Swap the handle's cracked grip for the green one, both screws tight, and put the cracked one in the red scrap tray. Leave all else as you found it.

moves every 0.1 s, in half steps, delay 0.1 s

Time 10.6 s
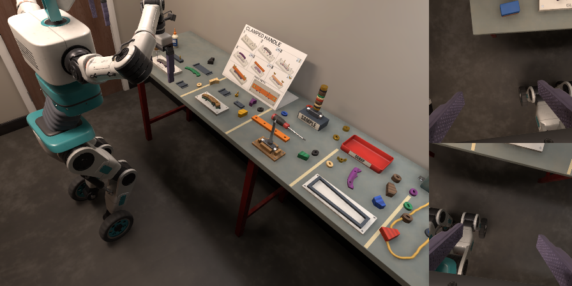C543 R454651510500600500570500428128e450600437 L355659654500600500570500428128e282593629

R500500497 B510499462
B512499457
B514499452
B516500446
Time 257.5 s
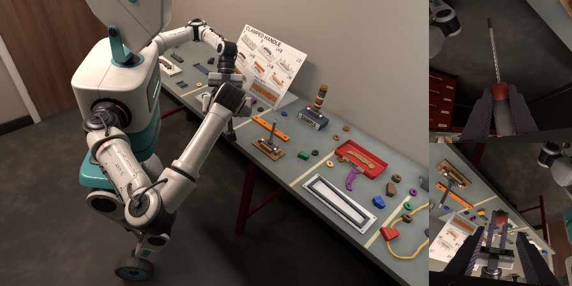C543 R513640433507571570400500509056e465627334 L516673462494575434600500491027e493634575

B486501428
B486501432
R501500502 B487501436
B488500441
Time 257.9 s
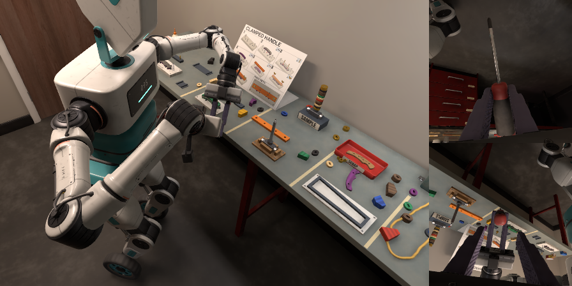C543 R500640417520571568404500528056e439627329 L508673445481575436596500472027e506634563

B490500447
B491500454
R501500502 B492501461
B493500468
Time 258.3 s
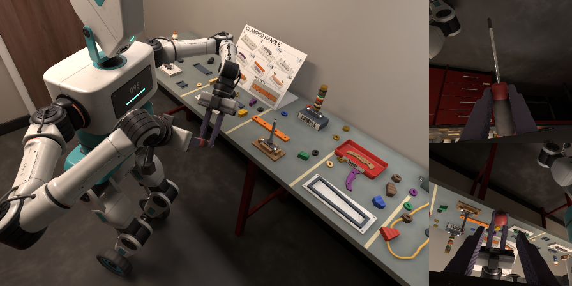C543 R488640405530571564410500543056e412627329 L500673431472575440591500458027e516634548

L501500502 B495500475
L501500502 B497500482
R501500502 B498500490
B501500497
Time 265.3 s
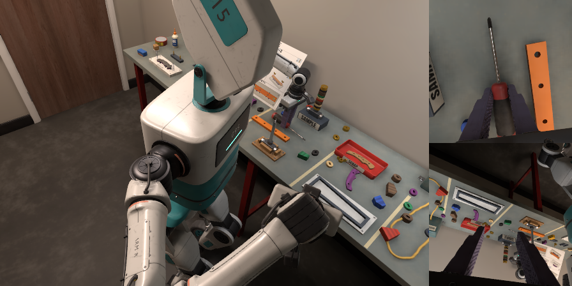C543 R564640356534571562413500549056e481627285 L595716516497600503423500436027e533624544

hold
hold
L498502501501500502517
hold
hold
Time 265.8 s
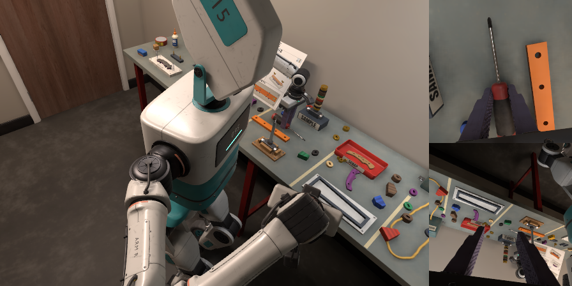C543 R564640356535571562413500549056e481627285 L595717515498600503423500436027e533624544

hold
hold
hold
L500496500
L500488500e493506501
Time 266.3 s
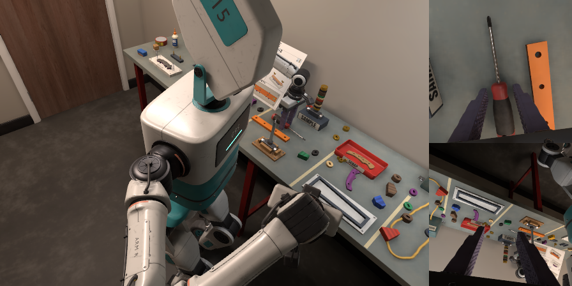C543 R564640356534571562413500549056e481627285 L595717516497600503423500436044e533624544

L500474500
L502458499
L506450495
L512446487
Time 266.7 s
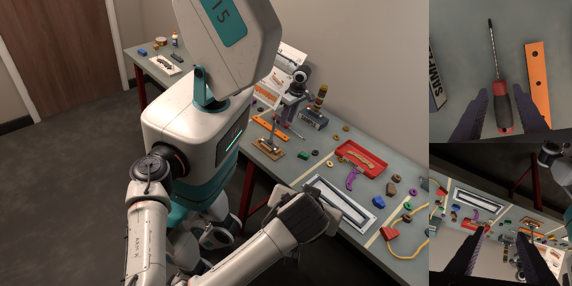C543 R564640356534571562413500549056e481627285 L595711516498600503423500436044e531625544

L525454473
L542468456
L557482443499502498500
L566494433
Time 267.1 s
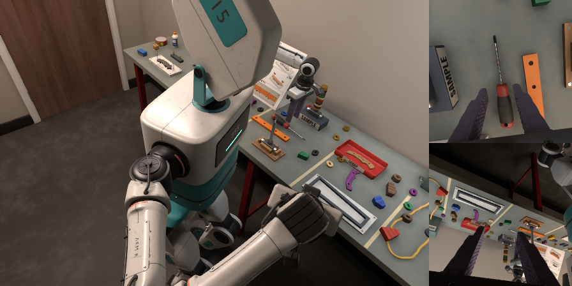C543 R564640356535571562413500549056e481627285 L603701508498600503423500437044e542626543

L569498427
L572500425
L572500425499500498500
L572500425
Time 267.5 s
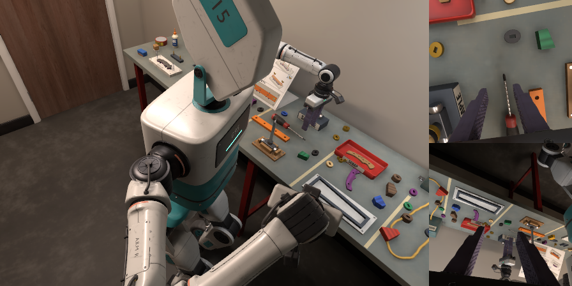C543 R564640356535571562413500549056e481627285 L616701494498600503422500437044e559629539

L572498427499502498500
L574498426497502497500e579512445
L572500425e575504440
L572500425
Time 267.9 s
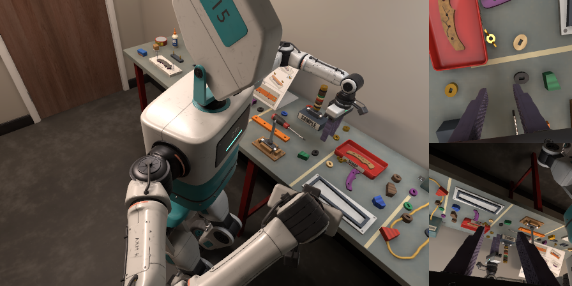C543 R564640356535571562413500549056e481627285 L633700478498600502422500438044e578633528

L572498427
L571500429497502497500
L562504437
L549506450
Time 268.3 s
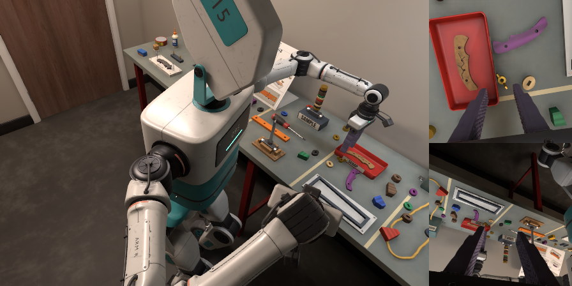C543 R564640356535571562413500549056e481627285 L649700462499600501421499438044e593634511

L534508466
L518508482
L509506495
L504502499499500498500
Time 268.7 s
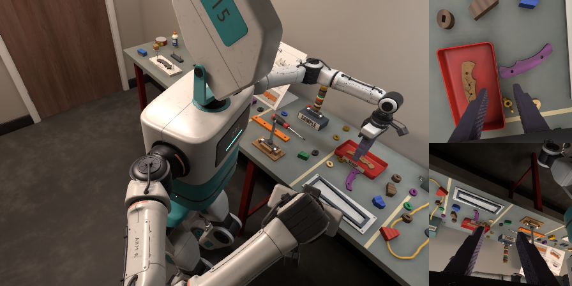C543 R564640356535571562413500549056e481627285 L657702454499600500421500438044e599636501

hold
L498500501
hold
hold
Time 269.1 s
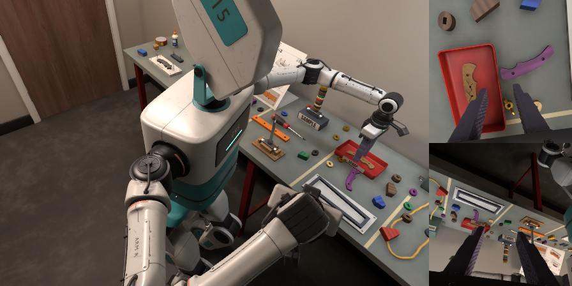C543 R564640356535571562413500549056e481627285 L657702454500600500421500438044e599636502

hold
L500506503500500500482
L498512504
L498520507
L498528507
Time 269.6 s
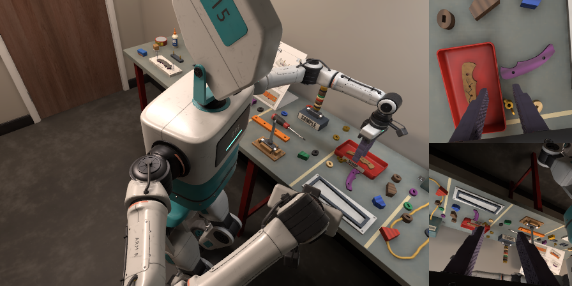C543 R564640356534571562413500549056e481627285 L657703454500600500421500438032e599636502

L498532507
L497532505
L498528501
L500524500
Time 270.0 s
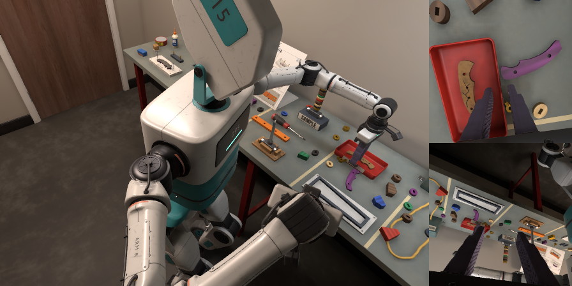C543 R564640356534571562413500549056e481627285 L656710456500600500421500438026e598638503

L502516499
L500510500
hold
hold
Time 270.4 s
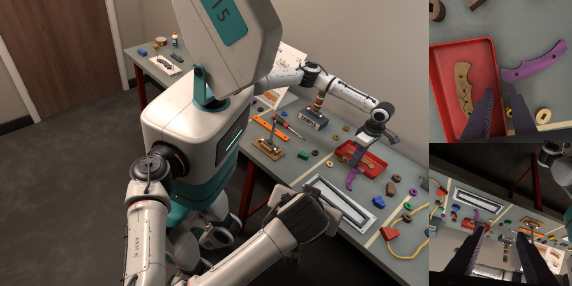C543 R564640356535571562413500549056e481627285 L656714456500600500421500438026e598640503

L500500500
hold
L500500500500500500496
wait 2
L500500500500500500496
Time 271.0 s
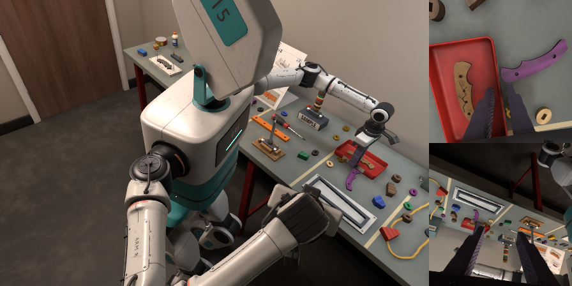C543 R564640356534571562413500549056e481627285 L656714456500600500421500438022e598640503

hold
L500500500500500500496
hold
L500500500500500500496
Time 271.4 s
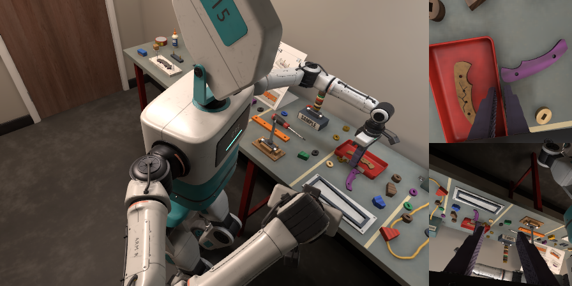C543 R564640356534571562413500549056e481627285 L656714456500600500421500438014e598640503

hold
L500500500500500500497
hold
L500500500500500500497
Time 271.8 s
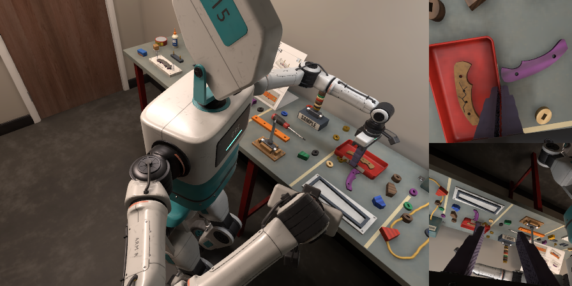C543 R564640356534571562413500549056e481627285 L656714456500600500421500438005e598640503

hold
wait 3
L503500503500500500505
L507500505
L512500508500498500500
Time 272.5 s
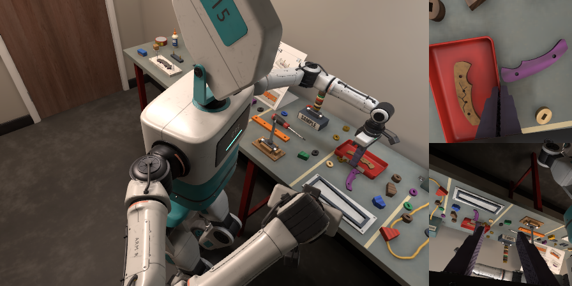C543 R564640356534571562413500549056e481627285 L656714456500600500421500438002e598640503

L515500511
L519500516500498500500
L520500517
L521500516500498500500
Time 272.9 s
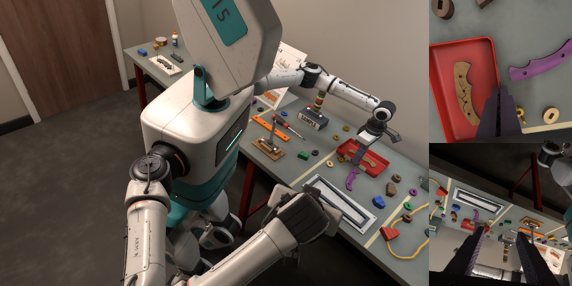C543 R564640356535571562413500549056e481627285 L659714458500600500422500437002e598640502

L521500516
L521500516500498500500
L517500514e503494492
L512500511502498499500e503494495
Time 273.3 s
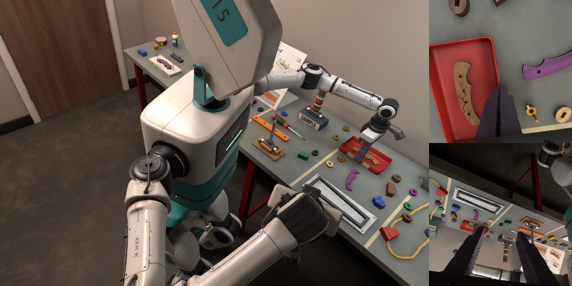C543 R564640356535571562413500549056e480627285 L665714462499600500423499436002e600640499

L509500508e502498496
Le502496499
hold
hold
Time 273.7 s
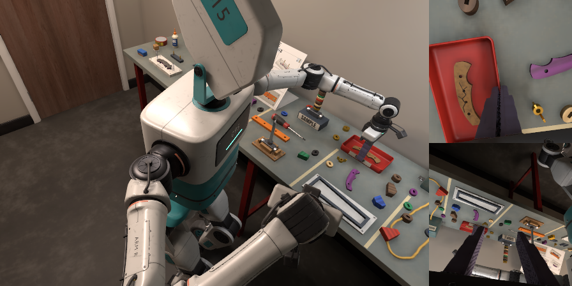C543 R564640356535571562413500549056e480627285 L666714464500600500423500436002e600639499

hold
L500500500500500500534
hold
hold
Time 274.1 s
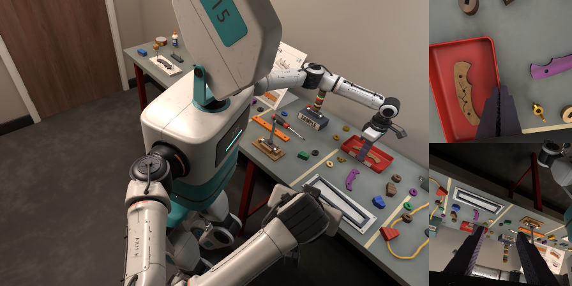C543 R564640356535571562413500549056e481627285 L666714464500600500423500436010e600639499

hold
hold
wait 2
L500492500
L500484500
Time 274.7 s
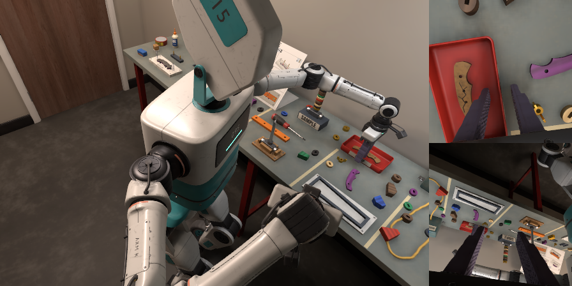C543 R564640356534571562413500549056e481627285 L666714464500600500423500436036e600639499

L500468500
L500454500
L496442498
L489434494
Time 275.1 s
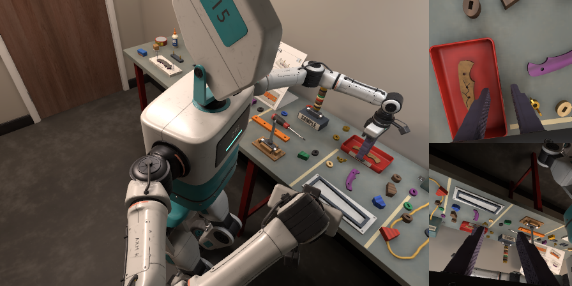C543 R564640356534571562413500549056e481627285 L666706464500600500423500436036e600636500

L477434486
L465434477
L451436468
L442438463
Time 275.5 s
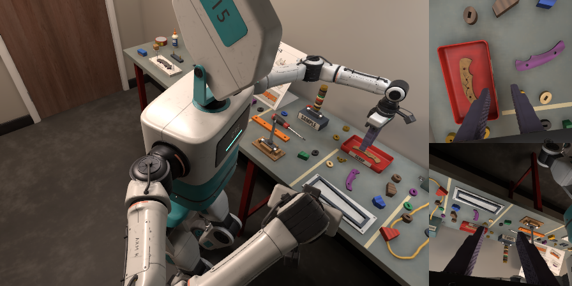C543 R564640356534571562413500549056e481627285 L660691460501600500424501436036e598631503

L443446465
L451454468
L465468477
L478480487
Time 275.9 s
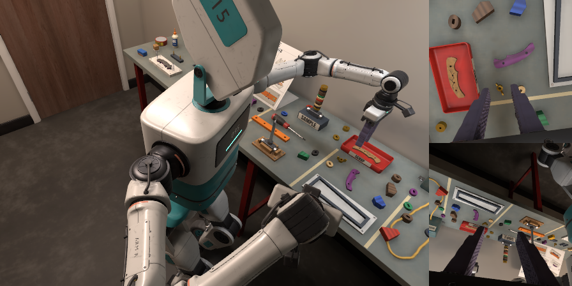C543 R564640356534571562413500549056e481627285 L650681453501600500424501436036e598629505

L490492495
hold
hold
hold
